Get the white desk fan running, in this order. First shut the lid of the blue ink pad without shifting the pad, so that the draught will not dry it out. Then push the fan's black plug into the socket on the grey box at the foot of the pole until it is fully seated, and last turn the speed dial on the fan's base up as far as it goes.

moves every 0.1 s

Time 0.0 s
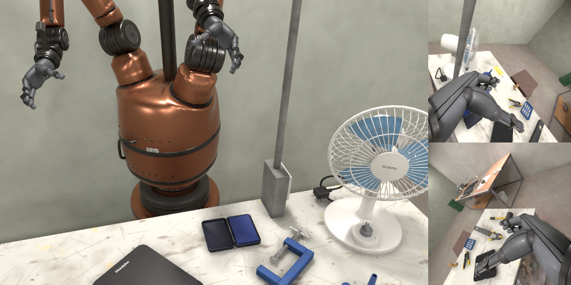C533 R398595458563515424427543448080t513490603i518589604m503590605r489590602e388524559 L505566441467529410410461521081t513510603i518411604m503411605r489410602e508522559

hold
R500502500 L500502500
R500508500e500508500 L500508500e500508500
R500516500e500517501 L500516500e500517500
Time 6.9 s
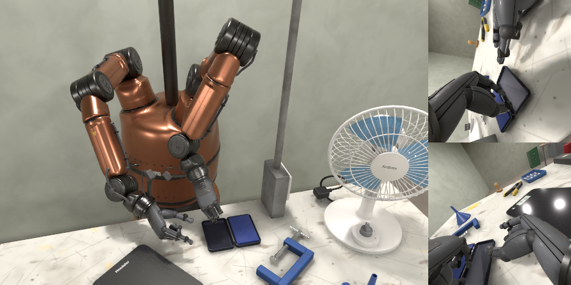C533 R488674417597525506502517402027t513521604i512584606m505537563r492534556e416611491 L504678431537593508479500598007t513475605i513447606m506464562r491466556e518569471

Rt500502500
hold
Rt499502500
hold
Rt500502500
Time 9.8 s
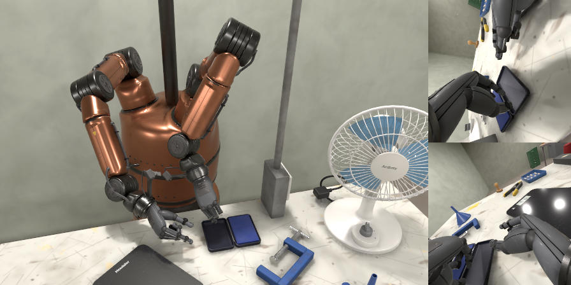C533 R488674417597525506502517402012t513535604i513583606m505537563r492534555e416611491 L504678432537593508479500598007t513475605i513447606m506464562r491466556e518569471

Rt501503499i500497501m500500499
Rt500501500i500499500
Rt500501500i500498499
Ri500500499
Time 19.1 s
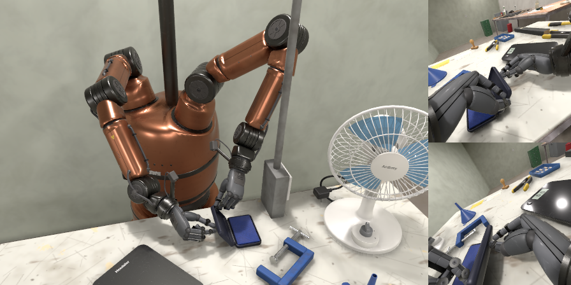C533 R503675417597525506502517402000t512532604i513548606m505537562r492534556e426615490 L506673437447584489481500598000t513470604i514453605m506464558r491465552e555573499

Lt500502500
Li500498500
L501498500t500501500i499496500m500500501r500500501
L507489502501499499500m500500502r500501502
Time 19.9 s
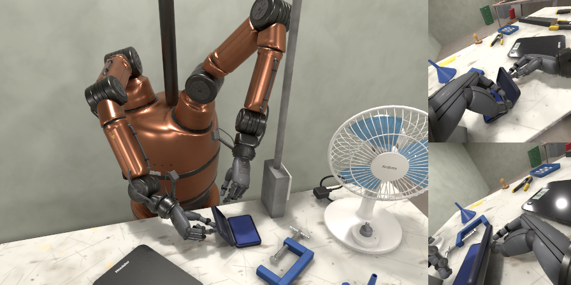C533 R503675417596527506501517402000t512531604i513548606m505537562r492534556e426615490 L511665439456590499476489596006t513473604i513447605m505464561r491466555e544560504

R510491502497500511500 L503483506515495490500
R512491503497500512500 L506482511512496492500m500500501
R509493503498500511500 L509482515510498494500
R508494502498500509500 L510485518510499495500
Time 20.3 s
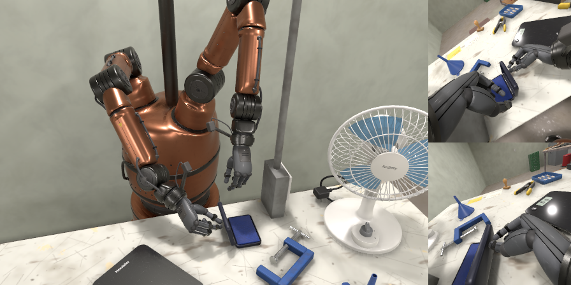C533 R507672418590542505499514401000t512531604i513548606m505537562r492534556e430607492 L515658444467593514468475592005t513473604i513448606m505464562r491466555e527550507

R509494502498500509500 L510484523510500496500e462484511
R512493503498500512500 L514479532511501497500
R515492503497500515500 L519475540512501498500
R517494504496500516500 L521473544511502499500
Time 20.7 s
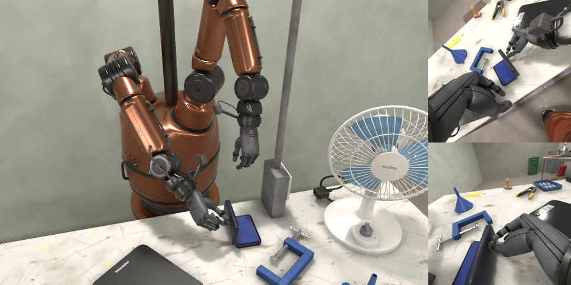C533 R512670419581559503497510401000t512531604i513548606m505537562r492534556e437601494 L522649459471591529468462587005t513473604i513448606m505464562r491466555e510543514

R517496503496500515500 L523475546510502499500
R517498504497500515500 L525478546509502498500
R517500504497501515500 L528482545509503497500
R517501503497501516500 L534488542508505494500e487500504
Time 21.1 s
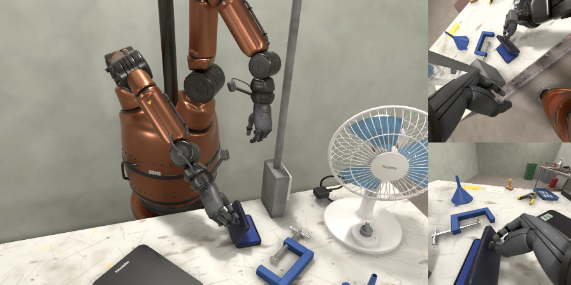C533 R519670420566575500495504400000t512531604i513548606m505537562r492534556e445599497 L533640478476588541469453583005t513473604i513448606m505464562r491466555e498541522

R518504503497500514500 L540497537506506491500e496501499
R515509503498500511500 L544509527503507487500e509501496
R516513504498500507500 L546518516499508484500e521501494
R517517504499500503500 L544526506497508483500
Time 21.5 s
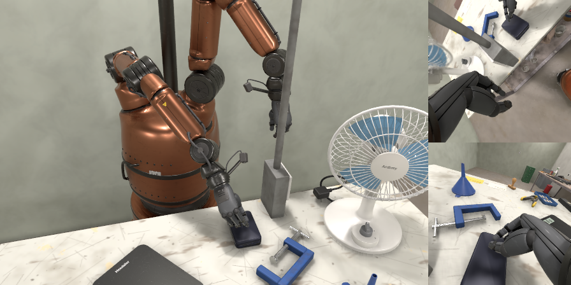C533 R526675422554584497495500400000t512531604i513548606m505537562r492534556e453603499 L553645488497590543470458586005t513473604i513448606m505464562r491466555e501541521

R514517503 L540530497495507483500
R508510501 L537532491494507482500
R502502500 L535531488494507482500t500510500i500491500
R500500501500500500500 L533528485494507483500t500522500i500479500
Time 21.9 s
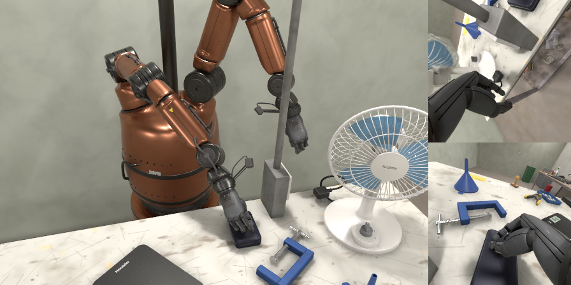C533 R529679422554584497495501400000t512531604i513548606m505537562r492534556e456608499 L569658484524591535470473592012t513478604i513444606m505464563r491466555e518544517

L530524480493507484500
L527520470492507483500
L524516462492506483500
L520511455491504484500
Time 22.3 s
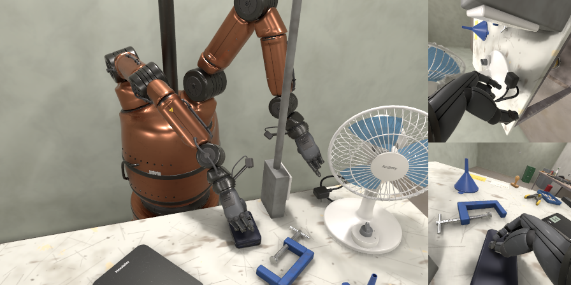C533 R529679422554584498495501400000t512531604i513548606m505537562r492534556e456608499 L581666469548585521475491596037t513495604i513427606m505464563r491466555e533552507

R500499500 L515506455491503485500
L507502472495502491500
L502500491
hold
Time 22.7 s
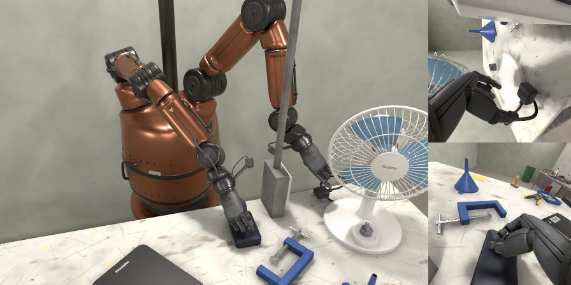C533 R529678422554584498495501400000t512531604i513548606m505537562r492534556e456608499 L585667459557581514477499597038t513495604i513427606m505464563r491466555e538558500

hold
R500501500
R500502500
R500504500
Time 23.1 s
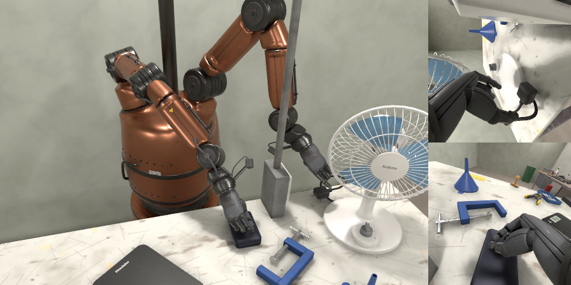C533 R529679422554584498495501400000t512531604i513548606m505537562r492534556e456609499 L584667459557581514477499597038t513495604i513427606m505464563r491466555e538558500

R500505500
R500506500
R500507500
R500509500t499501500
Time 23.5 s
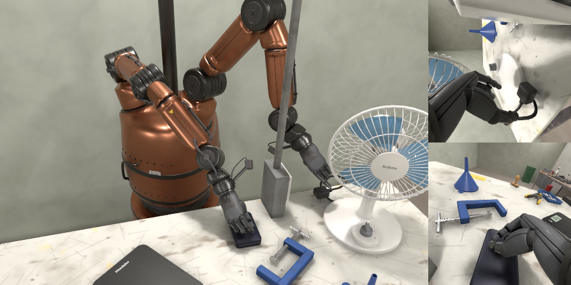C533 R529680422554584497495500400000t514530604i513547605m505537562r492534556e456609499 L584667459557581514477499597038t513495604i513427606m505464563r491466555e538557500

R500510501
R500511501t498501500
R500513501t497501500
R500516502t496500500i499502500
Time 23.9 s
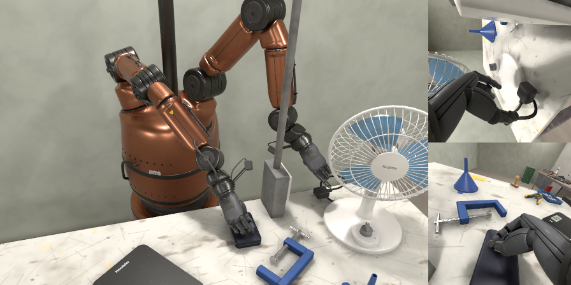C533 R529680421555583497494500400000t516532604i514545605m505537562r492534556e457610499 L584667459557581514477500597038t513495604i513427606m505464563r491466555e538558500

R500517502i499504501 L500500499
R500500499500500500500t494499500i499505501
Rt493498500i499506502 L501501499
Rt494498500i499505501
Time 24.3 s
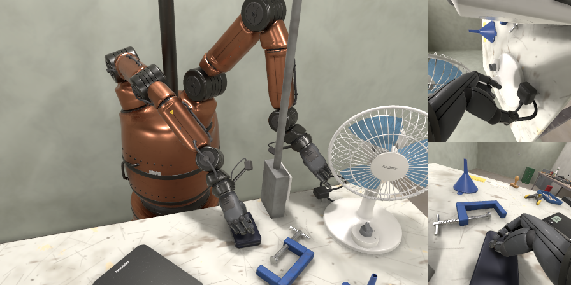C533 R529680421555583496494499400000t513532604i513549606m505537562r492534556e457610499 L585667459557581514477499597038t513495604i513427606m505464563r491466555e538558500

Rt496498500i500501500
R500502501i500499500
Ri500498500
R500499501
R500489501t496497501
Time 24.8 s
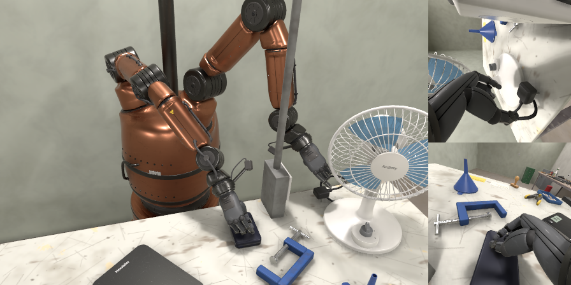C533 R529680421555583496494499400000t512532604i513548606m505537562r492534556e457609499 L585667459557581514477499597038t513495604i513427606m505464563r491466555e538558500

R500480500t497497501
R500483500t501499501
Rt503501500
Rt504502500
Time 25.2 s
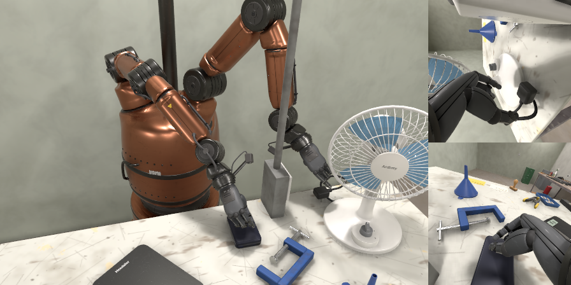C533 R529674421555583496494499400000t510530605i513548606m505537562r492534556e456606499 L585667459557581514477499597038t513495604i513427606m505464563r491466555e538558500

R500500500
Li500499500
Lt500502500i500497500m500500504r500500501
Lt500506501i502492500m499495520r500502513
Lt500511500i504490500m498475537r499492534
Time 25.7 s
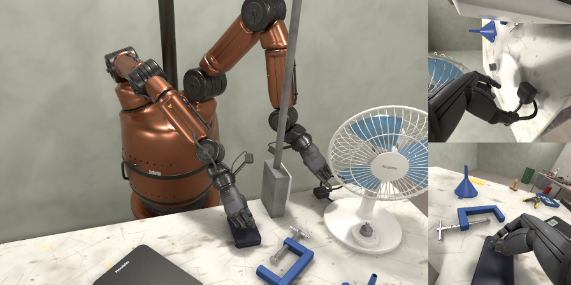C533 R529674421555583497494500400000t513531605i513548606m505537562r492534556e456606499 L585667459557581514477499597042t513498605i513424606m505464569r492467558e538558500

Lt500512499i504490500m499455537r498459545
Lt500509498i502494499m499457522r498444533
Li502495499m500469507r499452513
Lm500485500r500479500
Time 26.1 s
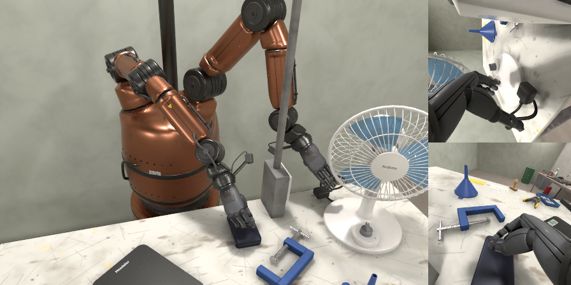C533 R529674421555583497494500400000t513531605i513548606m505537562r492534556e456606499 L585667459557581514477499597080t513510603i517415606m503418606r489418604e538558500

Lm500492500r500491498
hold
hold
Lr500499500
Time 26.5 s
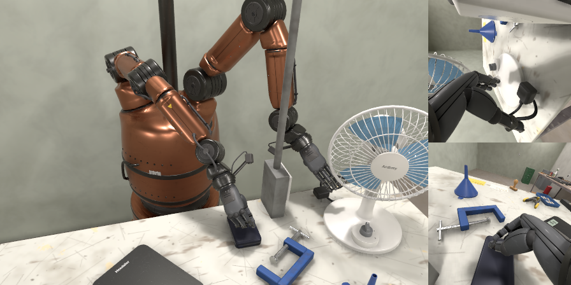C533 R529674421555583497494500400000t513531605i513548606m505537562r492534556e456606499 L585667459557581514477499597081t513510603i518412605m503410606r489410602e538558500

hold
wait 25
R490494501 L499511500t500485502i500511501m500511500r500511500
R480488501 L499522499500499500500t500483502i500512501m500512500r500512500
R475486501 L500524499t500484501i500511500m500511500r500511500
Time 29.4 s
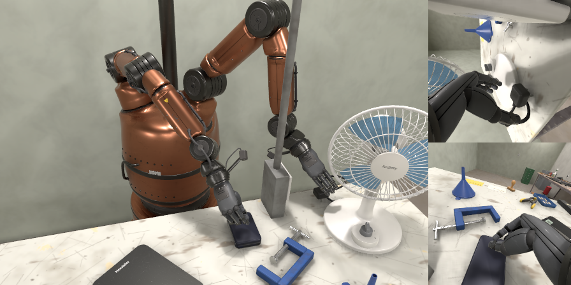C533 R523671421555583496494499400000t513531605i513548606m505537562r492534556e454601500 L584673459557581515476499597063t513497605i518423606m504420606r489420602e540561497

R474487502 L500520499t500491500i500509500m500511500r500511500
R475486502 L500516500t500497500i500501500m500502500r500506500
R475486502 L500512501t500488499i500507500m500505499r500508500
R475487502 L500507500t500495500i500503500m500505500
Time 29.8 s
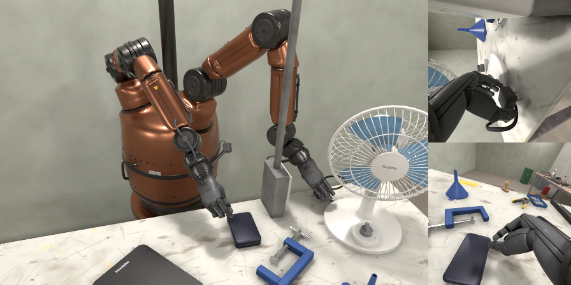C533 R512666422555583496494499400000t513531605i513548606m505537562r492534556e449590502 L584679459557581515476499597047t513488605i518429606m504427605r489429602e544567493

R477488502 Lm500505500r500505500
R485492501 Lt500497500i500504500m500505500r500505500
Lm500505500r500505500
Li500505500m500505500r500505500
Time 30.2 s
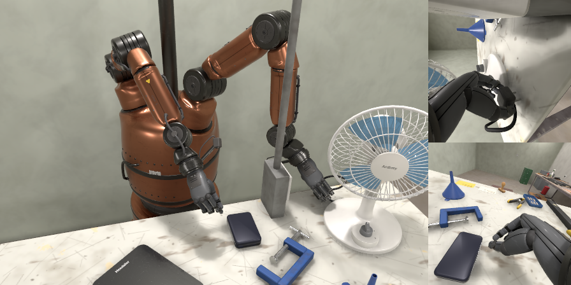C533 R507663423555583496494499400000t513531605i513548606m505537562r492534556e445585503 L584680459557581515476499597038t513484605i518434606m504434605r489435602e545567492

R501500501 Lt500497500i500506500m500505500r500505500
Lt500497500i500506500m500505500r500506500
Lt500496500i500507500m500505500r500506500
L499498501t500501500i500501500m500505500r500506500
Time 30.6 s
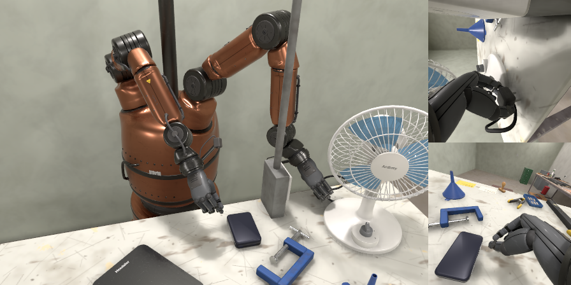C533 R507663423555583496494500400000t513531605i513548606m505537562r492534556e446585503 L584679459557581515476499597033t513484605i518438606m504438606r489441603e545567493

L499488501499500503500t501489498i500507498m500502499r500503500
L499478500498500507500t501477493i499512496m500504498r500501500
L498478499496500512500t502468489i499517495m500506497r500501500
L497484499495500516500m500508497
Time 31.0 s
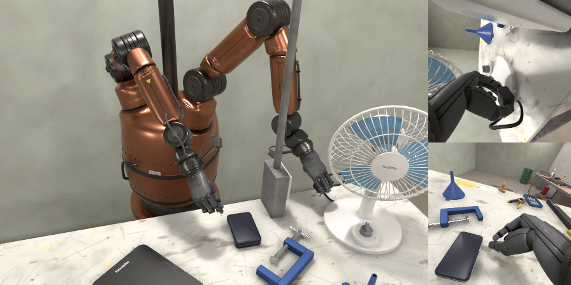C533 R507663423555583496494499400000t513531605i513548606m505537562r492534556e446585503 L583673458546588511476500597030t513481604i517438605m504438605r489442603e541561498

L496490499495500519500i500519495m500509497r501507498
L497491500495500519500t502472490
L497493501495500517500
L497494500496500516500
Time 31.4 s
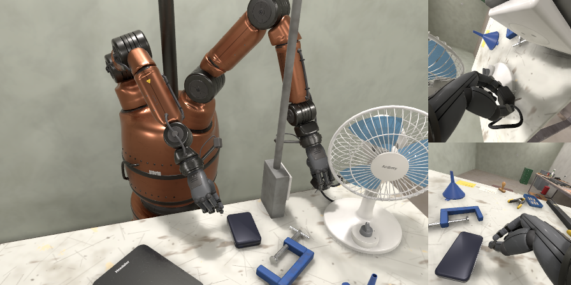C533 R507663423555583496494500400000t513531605i513548606m505537562r492534556e446585503 L581670458521598505476500597030t513482604i518439605m503439605r490443603e542558506

L497495500496500516500
L498495500495499515500
L498495500495500514500e508503508
L497496499495500516500e505504499
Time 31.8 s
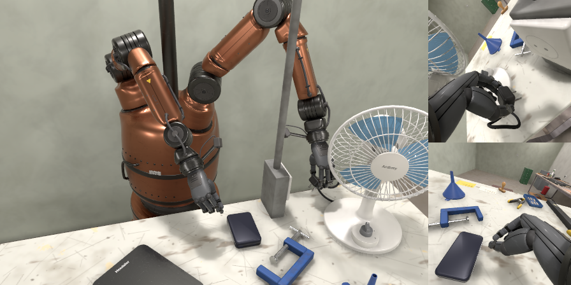C533 R508663423555583496494499400000t513531605i513548606m505537562r492534556e446585503 L579668458499600500476500597030t513482604i518439605m503439605r490443603e546559512

L495496499495500519500e505506495
L495496500495500520500e506508494
L495496501495501520500
L495496500495501519500
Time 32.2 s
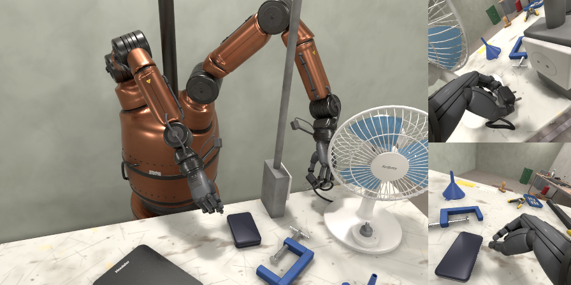C533 R508663423555583496494499400000t513531605i513548606m505537562r492534556e445585503 L576666457470595493477500597030t513482604i518439605m503439605r490443603e549562510

L496496500495500519500
L496497500495499519500
L496497500495500519500
L495497499495500519500
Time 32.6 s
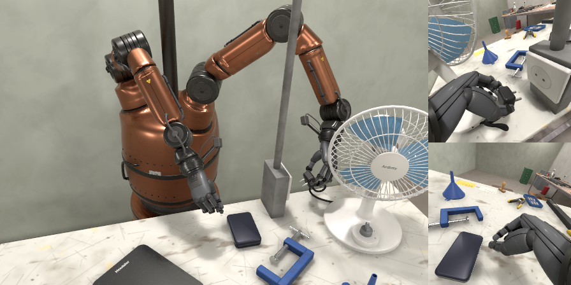C533 R508663423555583496494499400000t513531605i513548606m505537562r492534556e445585503 L574664457445583487477500597030t513482604i518439605m503439605r490443603e555568511

L495497499495500519500
L494497499494500519500
L492497499494500519500
L488498498496500515500
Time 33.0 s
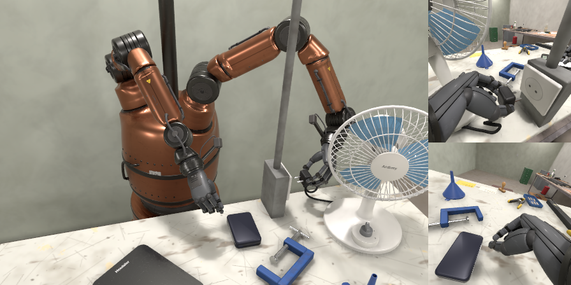C533 R508663423555583496494499400000t513531605i513548606m505537562r492534556e445585503 L571663456425564482477500597030t513482604i518439605m503439605r490443602e561575511

L484498496498500510500
L487499497
L494499499499500501500
hold
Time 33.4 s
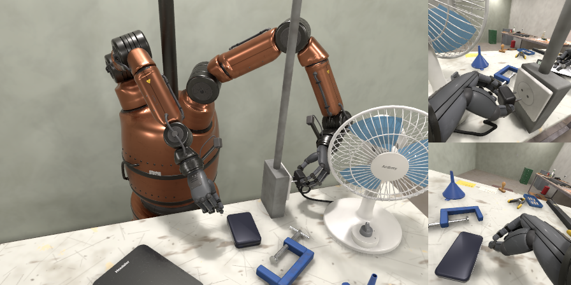C533 R508663423555583496494499400000t513531605i513548606m505537562r492534556e445585503 L567662456422559481477500597030t513482604i518439605m503439605r490443602e562576511

hold
hold
L497500499500500501500
L495500498499501502500
L494500498499501502500
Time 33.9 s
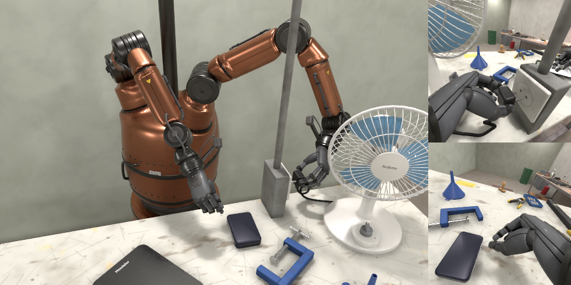C533 R508663423555583496494499400000t513531605i513548606m505537562r492534556e445585503 L565662455421558481478501597030t513482604i518439605m503439605r490443602e562576511

L494499499499501502500
L493499499
L494500498
L495499498e501500503
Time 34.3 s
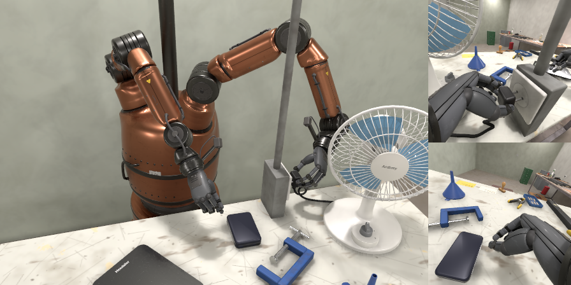C533 R508663423555583496494500400000t513531605i513548606m505537562r492534556e445585503 L563662454420557482478501598030t513482604i518439605m503439605r490443602e562576511

L495499499500500501500
L494499500
L493500499
L494500498
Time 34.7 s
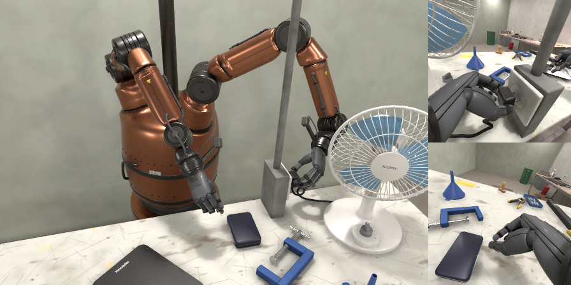C533 R508663423555583496494499400000t513531605i513548606m505537562r492534556e446585503 L561662454420557481478501598030t512482604i518440605m503439605r490443602e562576511

L495500499
L500500500
hold
hold
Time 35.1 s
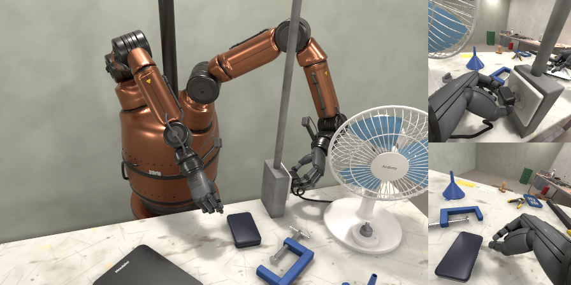C533 R507663423555583496494499400000t513531605i513548606m505537562r492534556e446585503 L562662454420556482478501598030t512482604i519440605m503439605r490443602e562576511

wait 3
L498500500
L496500500
L494500499
L492500498
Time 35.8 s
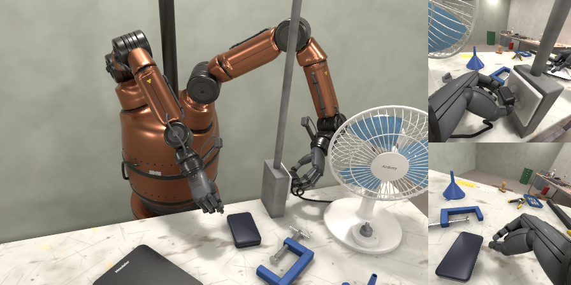C533 R508663423555583496494499400000t513531605i513548606m505537562r492534556e446585503 L561662454420557481478501598030t512482604i519440605m503439605r489443602e562575511

L491500498
L490500498
L490500498
L489500498
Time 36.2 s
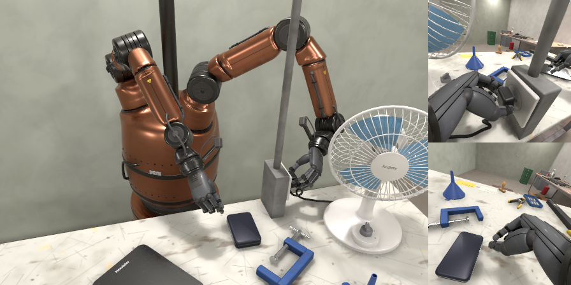C533 R508663423555583496494499400000t513531605i513548606m505537562r492534556e446585503 L560662454420557481477501597030t512482604i518440605m503439605r489443602e561575511

L487500497
L486500496t504470489i498517495m501507498r501506498
L484501496t504470490m500508498r501504499
L482501496
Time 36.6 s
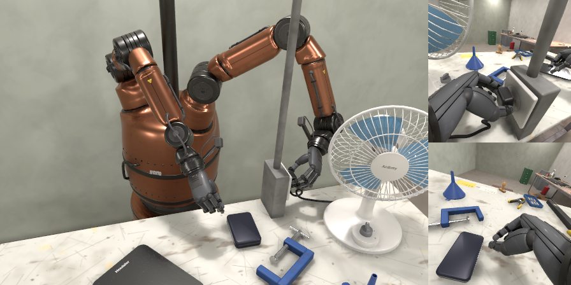C533 R508663423555583496494499400000t513531605i513548606m505537562r492534556e446585503 L559662454421558481477501597030t511482604i517440605m503439605r489442601e560574511

L482501496
R497500499 L498500499500501501500r501503500
hold
R499500500 L498501500
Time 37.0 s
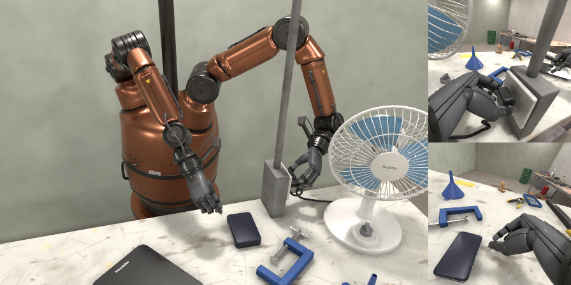C533 R507663423555583496494499400000t513531605i513548606m505537562r492534556e445585503 L559662454421558481477501597030t511482604i517440605m503439605r489442602e560574511

L497501499
R500500500
R499499499 L497501499
R499499499 L496502499499501502500
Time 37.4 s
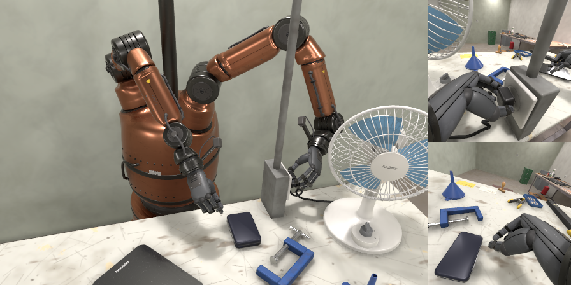C533 R508663423555583496494499400000t513531605i513548606m505537562r492534556e445585503 L559662454420557481477501597030t511482604i517440605m503439605r489442602e560574511

L494502498
L492502498
L490502497
R499500500 L488502497
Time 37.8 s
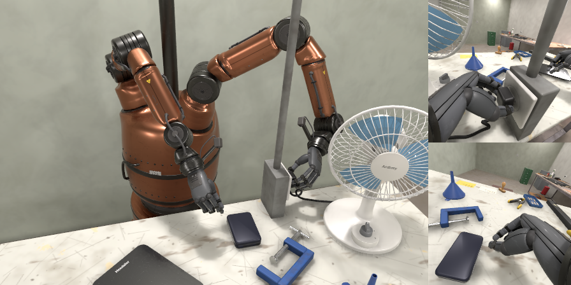C533 R508663423555583496494499400000t513531605i513548606m505537562r492534556e445585503 L559662454420557481477501597030t511482604i517440605m503439605r489442601e561574511

L486502496500501502500
L499500500500500501500
L500500500500501501500
hold
